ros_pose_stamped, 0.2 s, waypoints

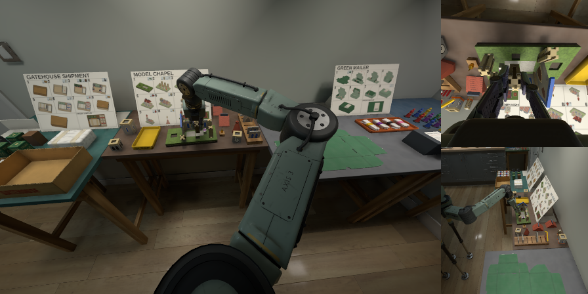R 828 52 950, 39 3 -92, -6 100 1, 21. Base. Head -5 43. Camera 239 -7 1346, 73 -6 -68, -9 -100 0
pose: {position: {x: 0.8285, y: 0.0525, z: 0.9502}, orientation: {x: -0.029, y: 0.979, z: 0.011, w: 0.200}}
gripper: {position: 0.0212}
base: {forward: 0.0000, left: 0.0000, turn_left: 0.000}
head: {pan: -0.089, tilt: 0.746}

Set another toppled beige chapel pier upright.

pose: {position: {x: 0.8347, y: 0.0539, z: 0.9507}, orientation: {x: -0.028, y: 0.993, z: 0.004, w: 0.116}}
gripper: {position: 0.0004}
base: {forward: 0.0001, left: 0.0000, turn_left: 0.000}
